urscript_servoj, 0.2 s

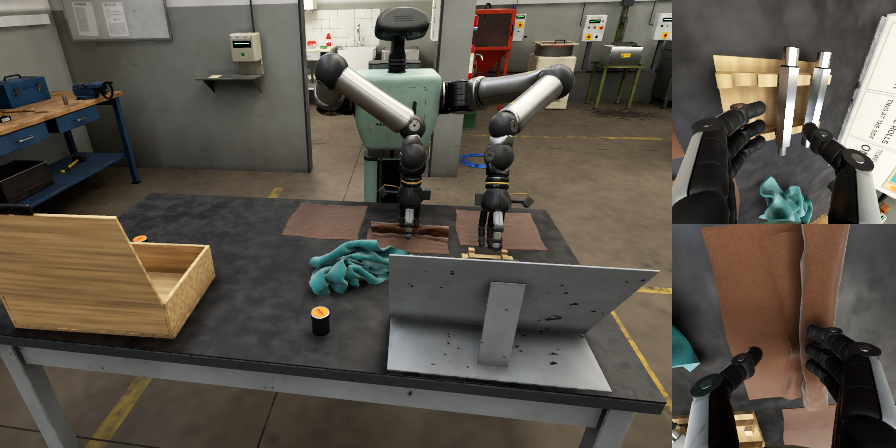R joints 117 0 -126 94 -52 25 11, 507 26 40, 0 0 -100, -99 12 0, 49, tips 0 -35 145, 23 33 147, 0 32 146, -23 33 147. L joints 113 41 -121 99 -54 -6 -39, 665 234 79, 44 -5 -89, 89 -9 45, 42, tips 0 31 145, 23 -29 147, 0 -29 147, -23 -29 146. Torso joints 690. Base. Camera 1679 -106 666, -88 -7 -46, -6 100 -3
servoj([2.0442, -0.0070, -2.1932, 1.6427, -0.9122, 0.4301, 0.1932]) # right
rq_move(155) # right
set_thumb([0.000, -0.035, 0.145]) # right
set_index([0.023, 0.033, 0.147]) # right
set_middle([0.000, 0.032, 0.146]) # right
set_ring([-0.023, 0.033, 0.147]) # right
servoj([1.9707, 0.7155, -2.1192, 1.7249, -0.9493, -0.1048, -0.6804]) # left
rq_move(170) # left
set_thumb([0.000, 0.031, 0.145]) # left
set_index([0.023, -0.029, 0.147]) # left
set_middle([0.000, -0.029, 0.147]) # left
set_ring([-0.023, -0.029, 0.146]) # left
set_torso([0.690])
set_base([0.000, 0.000, 0.0000])

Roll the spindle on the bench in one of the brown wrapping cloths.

servoj([2.0404, -0.0091, -2.1949, 1.6391, -0.9110, 0.4281, 0.1921]) # right
set_index([0.023, 0.034, 0.147]) # right
set_middle([0.000, 0.033, 0.146]) # right
rq_move(171) # left
